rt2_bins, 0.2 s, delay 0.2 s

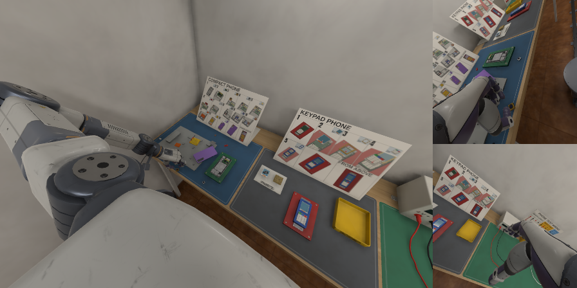R 404 -425 1272, 0 0 -100, 100 0 0, 96, tips 15 -12 123, 21 106 124, 4 106 125, -13 107 122, -28 104 102. L 289 460 878, 0 0 -100, -74 67 0, 10, tips 18 -29 106, 18 -65 108, 6 -44 74, -10 -40 66, -22 -39 60. Head 39 50. Camera 110 48 1544, 50 40 -77, 62 -78 0

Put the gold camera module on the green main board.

0 128 128 128 128 128 128 0 128 128 128 128 128 128 128 128 128 128 128 128 128 128 128 128 128 128 128 128 128 226 128 128 128 128 128 128 128 128 128 128 128 128 128 128 128 128 128
